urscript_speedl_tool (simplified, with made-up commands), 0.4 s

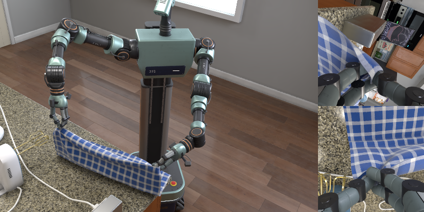R -400 931 1177, 3 97 -25, 92 -12 -38, 0, tips 0 -4 145, 12 2 147, -12 8 147. L 45 987 995, -77 21 -60, 5 -92 -38, 0, tips 0 6 146, 12 -5 149, -12 2 146. Camera 2061, 3 56 83, 100 -6 0

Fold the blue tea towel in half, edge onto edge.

right: speedl(in_tool([0.068, -0.001, 0.051, 0.10, 0.22, 0.00]), a=5)
right: rq_move(255)
right: set_thumb([0.000, 0.000, 0.000])
right: set_index([0.000, 0.000, 0.000])
right: set_middle([0.000, 0.000, 0.000])
left: speedl(in_tool([0.008, -0.068, -0.037, 0.08, -0.12, 0.13]), a=5)
left: rq_move(254)
left: set_thumb([0.000, 0.000, 0.000])
left: set_index([0.000, 0.000, 0.000])
left: set_middle([0.000, 0.000, 0.000])
